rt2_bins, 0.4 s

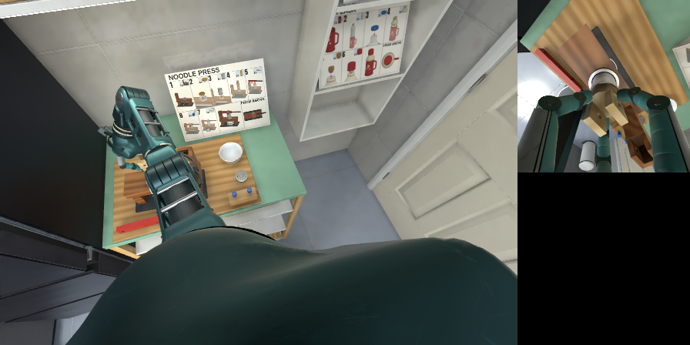R 624 119 237, 1 -1 -100, 17 -99 1, 41, tips 0 -27 152, 27 15 151, -25 14 152. Base. Camera 90 -30 890, 44 -22 -87, -45 -89 0

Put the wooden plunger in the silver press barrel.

0 128 129 119 128 128 128 209 127 118 134 138 136 136 118 134 135 128 128 128
